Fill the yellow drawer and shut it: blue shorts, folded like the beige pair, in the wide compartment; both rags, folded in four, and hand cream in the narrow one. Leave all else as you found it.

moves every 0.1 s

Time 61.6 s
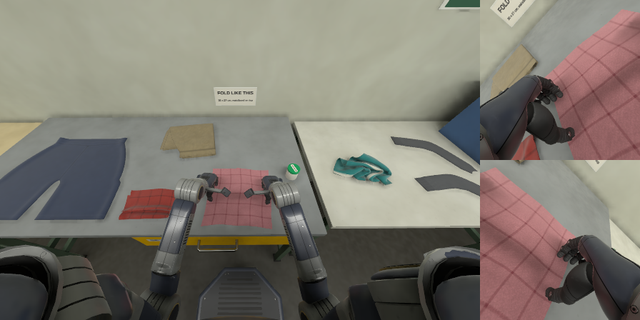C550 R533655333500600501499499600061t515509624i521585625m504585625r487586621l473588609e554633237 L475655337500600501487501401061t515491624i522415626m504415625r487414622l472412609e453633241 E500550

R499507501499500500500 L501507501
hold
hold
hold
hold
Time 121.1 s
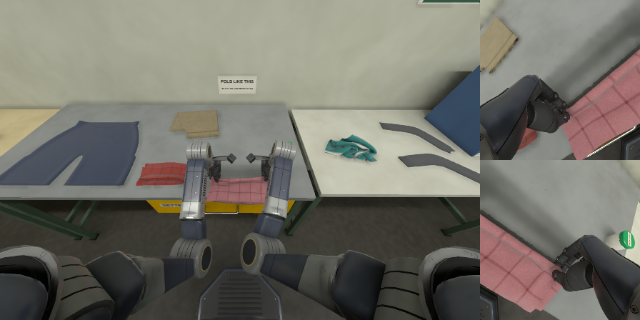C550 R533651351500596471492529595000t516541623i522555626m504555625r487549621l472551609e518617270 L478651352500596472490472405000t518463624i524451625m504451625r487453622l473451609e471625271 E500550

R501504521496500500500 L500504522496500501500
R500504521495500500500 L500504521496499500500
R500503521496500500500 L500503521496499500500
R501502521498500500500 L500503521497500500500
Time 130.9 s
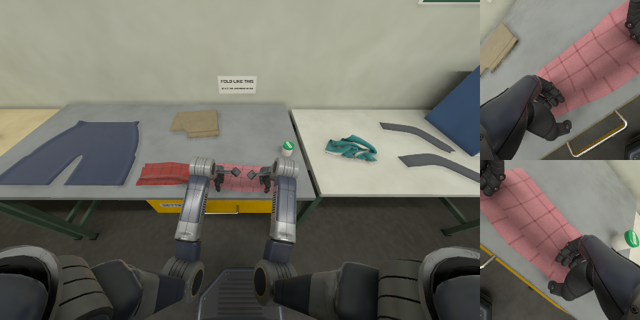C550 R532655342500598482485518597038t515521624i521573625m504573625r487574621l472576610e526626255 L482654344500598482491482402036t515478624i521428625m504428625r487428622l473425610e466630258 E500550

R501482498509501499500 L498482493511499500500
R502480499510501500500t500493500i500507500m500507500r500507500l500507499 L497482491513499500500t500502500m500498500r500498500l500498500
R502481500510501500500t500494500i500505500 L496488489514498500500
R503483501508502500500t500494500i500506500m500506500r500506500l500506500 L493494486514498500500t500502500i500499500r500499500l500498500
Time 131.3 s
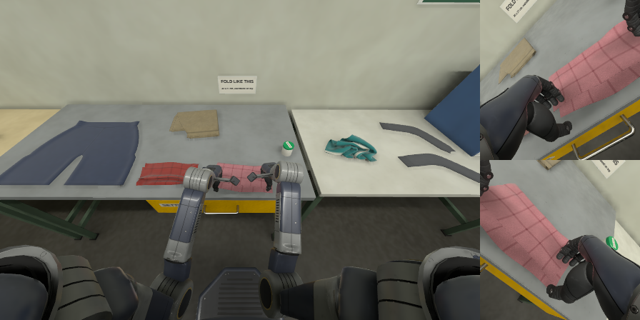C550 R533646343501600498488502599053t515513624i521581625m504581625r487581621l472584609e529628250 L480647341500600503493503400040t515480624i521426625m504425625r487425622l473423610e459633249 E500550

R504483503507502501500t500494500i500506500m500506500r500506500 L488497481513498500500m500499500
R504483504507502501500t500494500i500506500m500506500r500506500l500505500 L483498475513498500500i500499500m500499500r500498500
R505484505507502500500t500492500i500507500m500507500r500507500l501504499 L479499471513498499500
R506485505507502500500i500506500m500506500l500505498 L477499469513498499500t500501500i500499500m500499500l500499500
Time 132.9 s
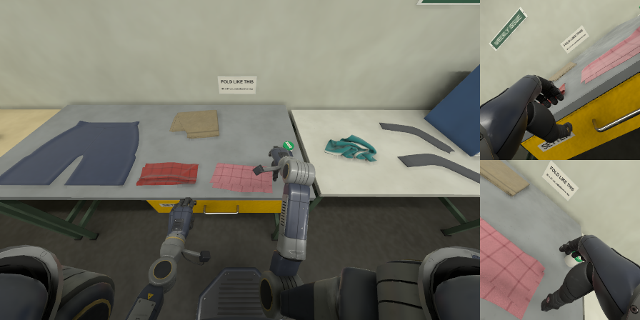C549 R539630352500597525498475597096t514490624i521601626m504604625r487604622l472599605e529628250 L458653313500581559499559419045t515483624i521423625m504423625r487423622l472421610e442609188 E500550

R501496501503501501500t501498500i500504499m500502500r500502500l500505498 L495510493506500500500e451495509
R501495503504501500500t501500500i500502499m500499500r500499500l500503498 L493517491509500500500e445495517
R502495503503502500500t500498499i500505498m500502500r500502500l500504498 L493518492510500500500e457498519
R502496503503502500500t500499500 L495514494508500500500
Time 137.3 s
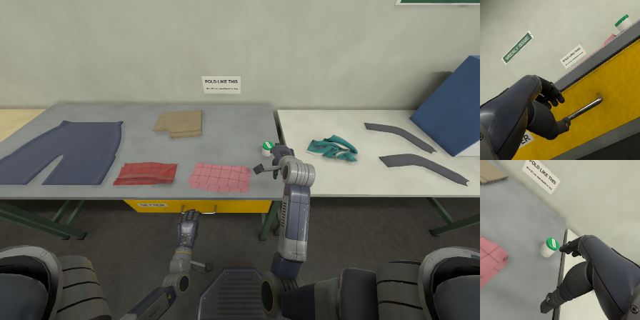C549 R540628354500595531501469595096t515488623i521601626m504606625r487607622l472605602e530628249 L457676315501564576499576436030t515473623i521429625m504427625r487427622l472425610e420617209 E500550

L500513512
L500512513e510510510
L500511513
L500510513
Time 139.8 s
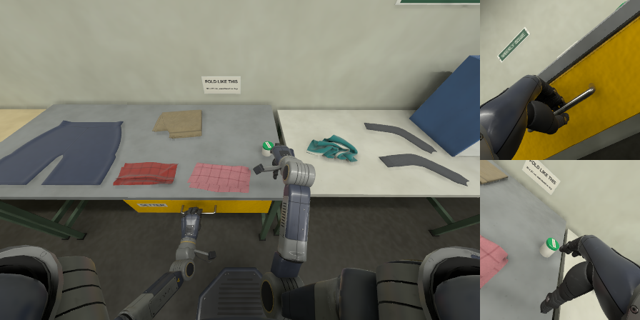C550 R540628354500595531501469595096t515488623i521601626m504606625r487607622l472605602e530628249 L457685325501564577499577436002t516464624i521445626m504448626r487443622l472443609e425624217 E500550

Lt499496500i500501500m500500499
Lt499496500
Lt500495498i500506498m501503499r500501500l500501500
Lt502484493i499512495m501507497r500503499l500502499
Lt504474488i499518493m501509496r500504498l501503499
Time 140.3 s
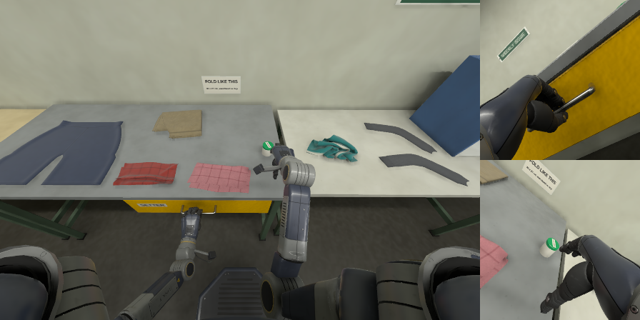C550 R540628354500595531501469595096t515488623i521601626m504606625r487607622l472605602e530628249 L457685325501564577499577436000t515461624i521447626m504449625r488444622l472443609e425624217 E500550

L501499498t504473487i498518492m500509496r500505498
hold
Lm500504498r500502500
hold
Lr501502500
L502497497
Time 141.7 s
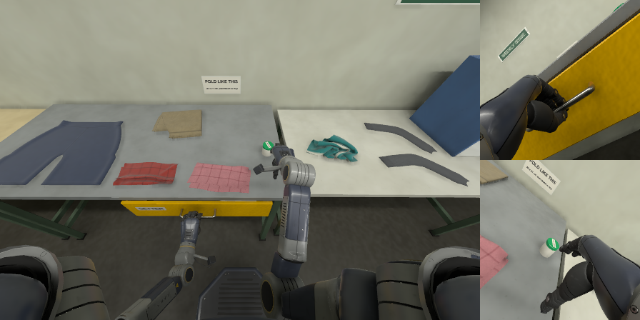C550 R540628354500595531501469595096t515488623i521601626m504606625r487607622l472605602e530628249 L457686321501565576499576435000t515459623i523449625m504453624r488448621l472443609e424623215 E500550

L501497492
L501497492
L501497492
L501497492
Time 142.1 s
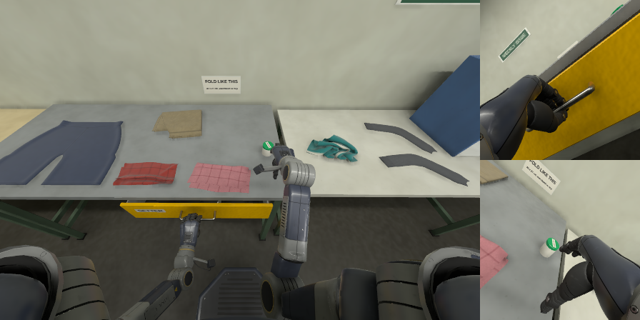C550 R540628354500595531501469595096t515488623i521601626m504606625r487607622l472605602e530628249 L457686318501565576499576435000t515459623i523449625m504453624r488448621l472443609e423622214 E500550

L501497492t505475488l503504499
L501497492
L501497492
L501497493
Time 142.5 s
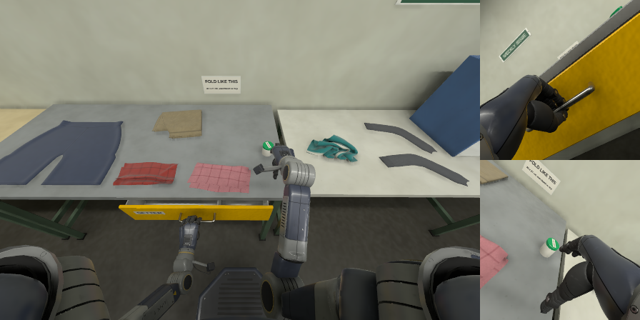C550 R540628354500595531501469595096t515488623i521601626m504606625r487607622l472605602e530628249 L456686315501565576499576435000t516459623i523449625m504453624r488448621l473443609e422621213 E500550

L501497493
L501497492
L501497492t505475488i497517492m501502499l501503499
L501497492
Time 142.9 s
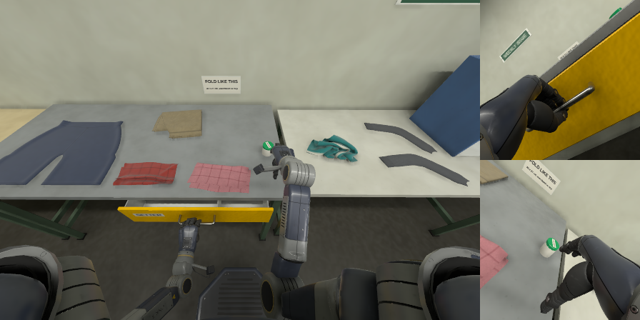C550 R540628354500595531501469595096t515488623i521601626m504606625r487607622l472605602e530628249 L456686313501565576499576435000t515459623i522449625m504453624r488448621l473443609e421620212 E500550

L501497492
L501496492t506475488i500516493m500506497
L500496492
L501496493
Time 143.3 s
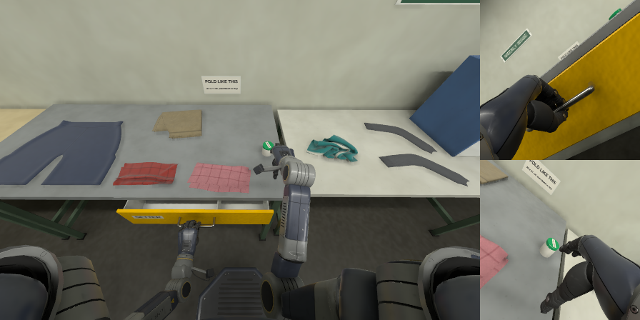C550 R540628354500595531501469595096t515488623i521601626m504606625r487607622l472605602e530628249 L456686311501565576499576435000t516459623i523449625m504453624r488448621l473443609e421619211 E500550

Li495518491m501504498r500502499l500503499
L503497497
hold
Li498516492l500503499
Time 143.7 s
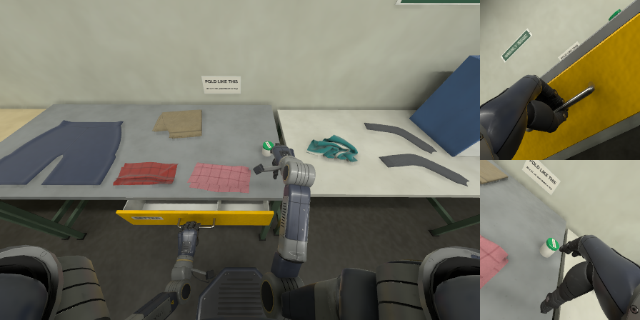C550 R540628354500595531501469595096t515488623i521601626m504606625r487607622l472605602e530628249 L456686310501565576499576435000t516459623i521450625m504454624r488449621l473443609e420619211 E500550

L501496497
L501496494
L501497490t506474488i501515494m500504497l500503499
L501496484e500495492
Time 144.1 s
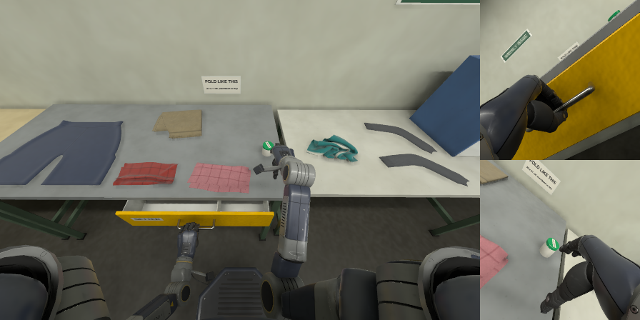C550 R540628354500595531501469595096t515488623i521601626m504606625r487607622l472605602e531628249 L456686308501565576499576435000t515459623i517449625m504454624r488449621l473443609e420618210 E500550

L501496480i502515494e499494490
L501497476m501505497e497493490
L501497473i503516493e496492490
L500496471e497491489
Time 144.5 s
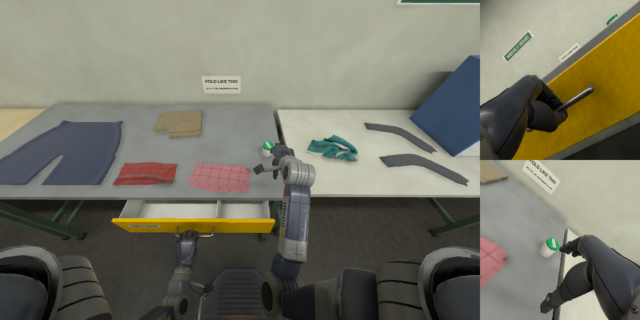C550 R540628354500595531501469595096t515488623i521601626m504606625r487607622l472605602e530628249 L456686301501565576499576435000t515459623i517449625m504454623r488449621l472443609e419616207 E500550

L501496470l500503499
L501497470t505473487r500501500
L501497470
L501497469
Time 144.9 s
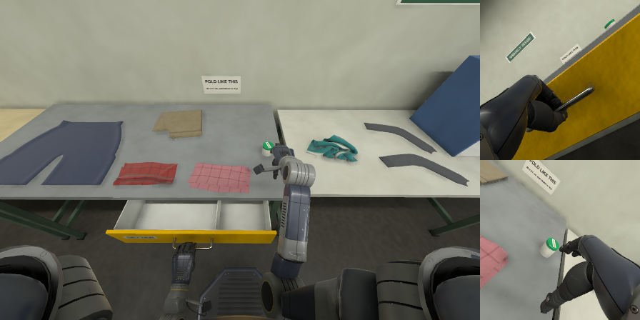C550 R540628354500595531501469595096t515488623i521601626m504606625r487607622l472605602e531628249 L456686289501565576499576435000t515459623i517449625m504454623r488448621l472443609e418612203 E500550

L501497469r500502499
L501497470i502517493e501492489
L500497470l500503499e502492489
L501496471e501493491
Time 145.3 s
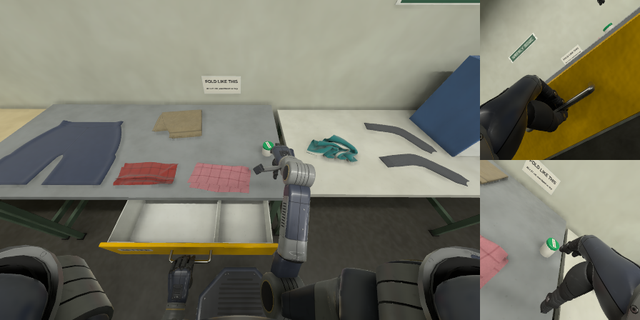C550 R540628354500595531501469595096t515488623i521601626m504606625r487607622l472605602e531628249 L456686276501565576499576435000t516459623i523449626m504454623r488449621l472443609e418609199 E500550

L502497471i497518492e501494492
L502497474l499503500e502495493
L502497476
L501497480
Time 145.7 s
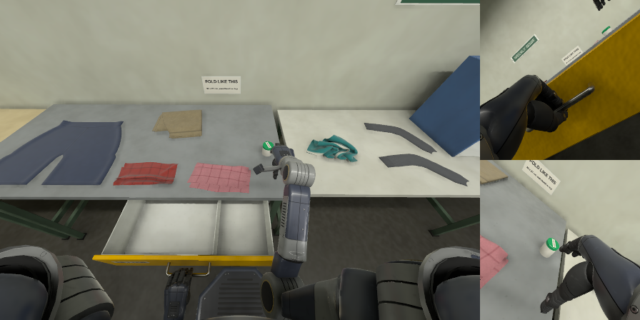C550 R540628354500595531501469595096t515488623i521601626m504606625r487607622l472605602e531628249 L456686265501565576499576435000t516459623i519449626m504454623r488449621l472444609e418608197 E500550

L501497483l500505499e497498500
L501497487e495500503
L501497490e496500503
hold
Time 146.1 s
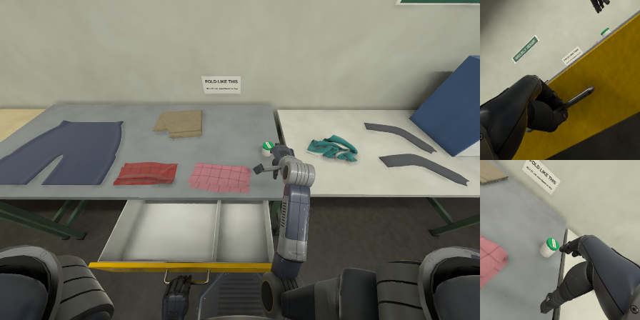C550 R540628354500595531501469595096t515488623i521601626m504606625r487607622l472605602e530628249 L456686260501565576498576435000t516459623i519449626m504455623r488449621l471444609e417607198 E500550

Lt504473488r500501500l502505499
L501497498
hold
hold
L501497495
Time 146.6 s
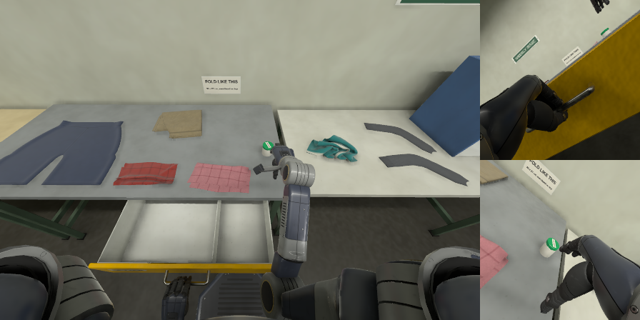C550 R540628354500595531501469595096t515488623i521601626m504606625r487607622l472605602e530628249 L456686260501565576498576435000t516460624i519449626m504455623r488449621l472445610e417607198 E500550

L501497493
L501497492
L501497492
L501497491
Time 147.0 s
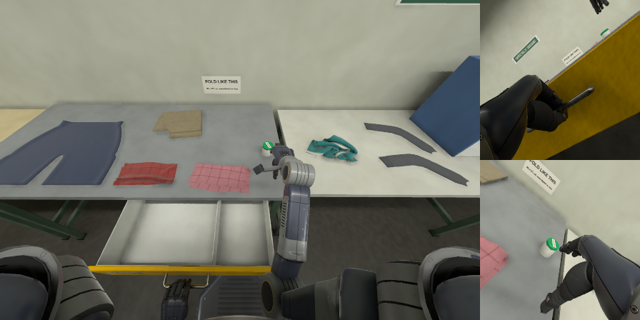C550 R540628354500595531501469595096t515488623i521601626m504606625r487607622l472605602e531628249 L456686258501565576498576435000t516460624i519449626m504455623r488449621l471445610e417607198 E500550

L501497491
L501497492
L501497492
L501497492t503473487i500517492m501504498l502506498
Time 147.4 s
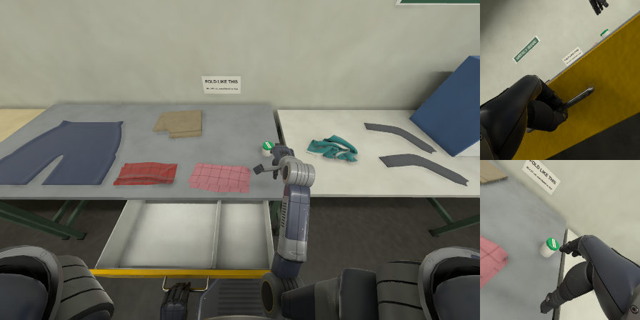C550 R540628354500595531501469595096t515488623i521601626m504606625r487607622l472605602e531628249 L456686255501565576498576435000t515460624i519449626m504455623r488449621l471445610e417607197 E500550

L501497491
L501497491
L501497492
L501497492
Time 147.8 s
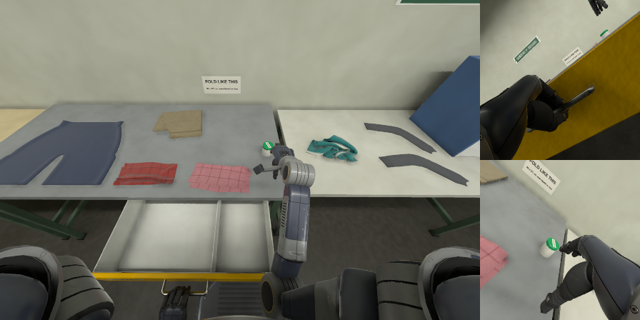C550 R540628354500595531501469595096t515488623i521601626m504606625r487607622l472605602e531628249 L456686253501565576498576435000t516460624i521450625m504455624r488449621l472445610e418607197 E500550

L501497492
L501497491
L501497491
L501497491
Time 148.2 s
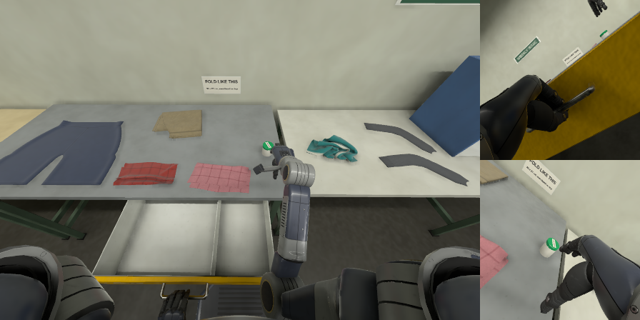C550 R540628354500595531501469595096t515488623i521601626m504606625r487607622l472605602e531628249 L456686250501565576498576435000t516460624i521450625m504455624r488449621l472445610e418607196 E500550

L502497492
L502497492
L501497492
L501497491
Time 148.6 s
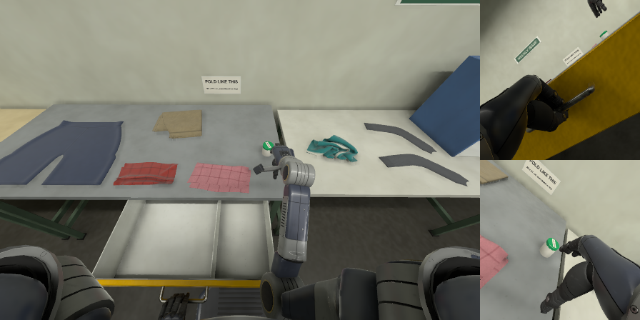C550 R540628354500595531501469595096t515488623i521601626m504606625r487607622l472605602e531628249 L456686248501565576498576435000t516460624i521450625m504455624r488449621l472445610e419606196 E500550

L501497491
L501497492
L501497492
L501497491t502473487i498515493l503506498
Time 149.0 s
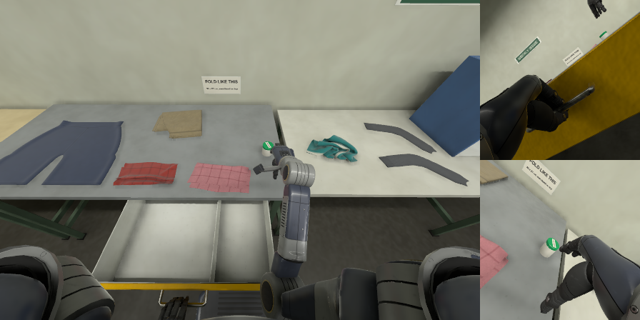C550 R540628354500595531501469595096t515488623i521601626m504606625r487607622l472605602e531628249 L456686245501565576498576435000t516460624i521450625m504455624r488449621l472445610e419606195 E500550

L502497491
L502497492
L502497492
L502497492
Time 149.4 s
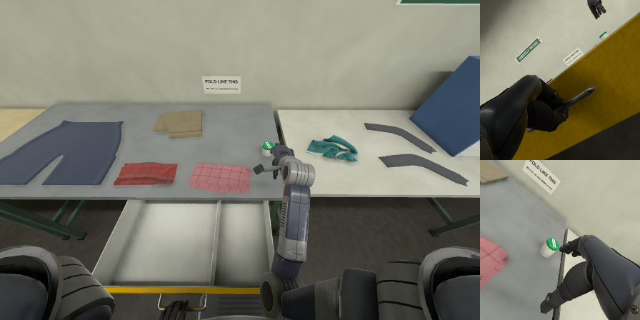C549 R540628354500595531501469595096t515488623i521601626m504606625r487607622l472605602e531628249 L456686243500565576498576435000t516460624i522450625m504455624r488449621l473445610e420606195 E500550

L502497491
L502497491e504498495
L502497492e504497495
L502497492
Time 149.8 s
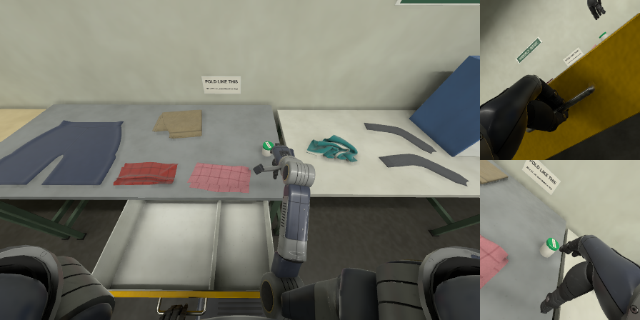C549 R540628354500595531501469595096t515488623i521601626m504606625r487607622l472605602e531628249 L456686240500565576498576435000t516460624i522450625m504455624r488449621l473445610e422606193 E500550

L502497492
L502497492
L502497492
L502497492
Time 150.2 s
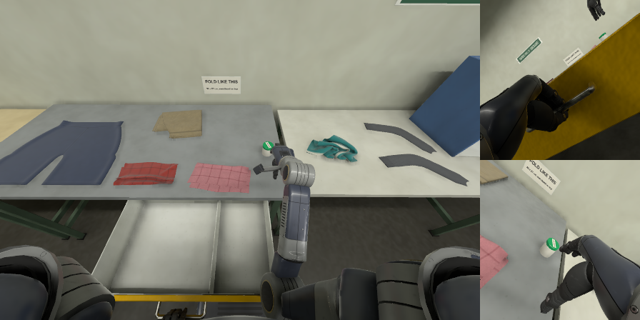C549 R540628354500595531501469595096t515488623i521601626m504606625r487607622l472605602e531628249 L456686238500565576498576435000t516460624i522450625m504455624r488449621l473445610e422606193 E500550

L502497492
L502497492
L502497492
L502497492
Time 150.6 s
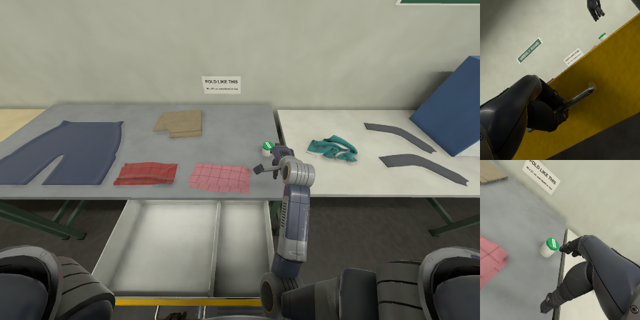C549 R540628354500595531501469595096t515488623i521601626m504606625r487607622l472605602e531628249 L455686235500565576498576435000t516460624i522450625m504455624r488449621l473445610e423606192 E500550

L502497491
L502497491
L502497492
L501497492
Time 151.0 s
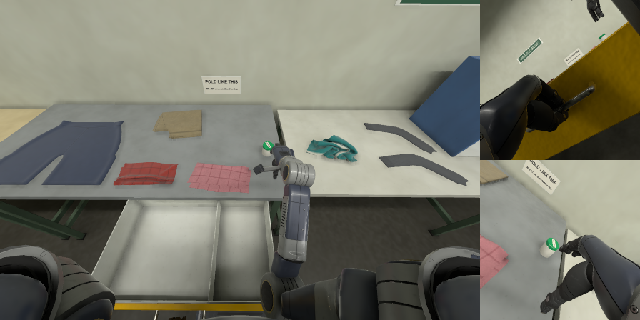C549 R540628354500595531501469595096t515488623i521601626m504606625r487607622l472605602e531628249 L455686233500565576498576435000t516460624i522450625m504455624r488449621l473445610e424606192 E500550

L502497492
L502497492
L502497492
L502497492
